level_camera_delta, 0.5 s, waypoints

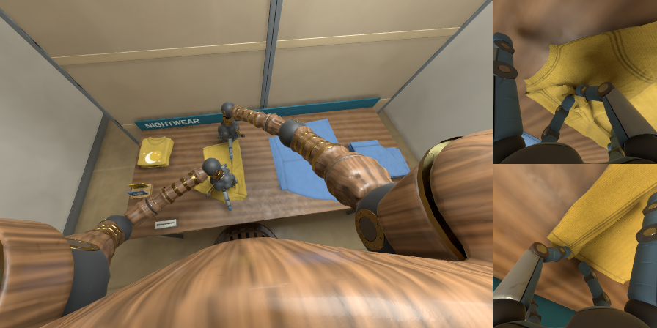R -121 940 656, -9 100 -1, -98 -9 -15, 28, tips 0 -24 179, 146 0 158, 0 24 179, -146 0 157. L -108 939 324, 16 99 3, -97 16 -16, 10, tips 0 16 178, 137 0 165, 0 -14 177, -136 0 165. Base. Camera 970, 0 89 45, 100 0 0

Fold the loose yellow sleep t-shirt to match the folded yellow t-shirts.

R479500494500500503504t500498500i500500500m500503500r500500500 L491499498499500511518t500509501i509500493m500489502r490500492 B500500500
